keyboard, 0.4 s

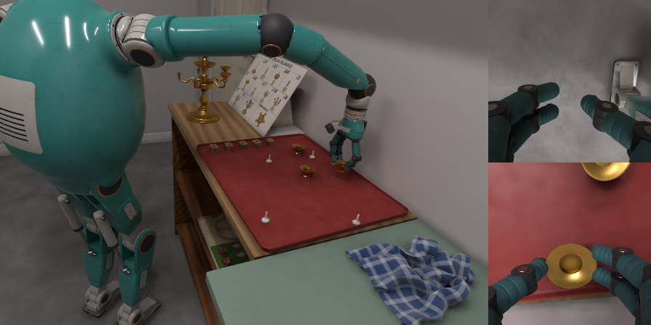R 340 429 840, 2 100 1, -32 0 95, 39, tips 0 -28 145, 12 28 147, -12 28 147. L -698 886 1194, 0 100 1, 90 0 -43, 20, tips 0 19 146, 12 -18 147, -12 -18 147. Base. Camera 1314, 4 48 88, 100 -8 0

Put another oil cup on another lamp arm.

R> a12 r9 w21 q2 x15
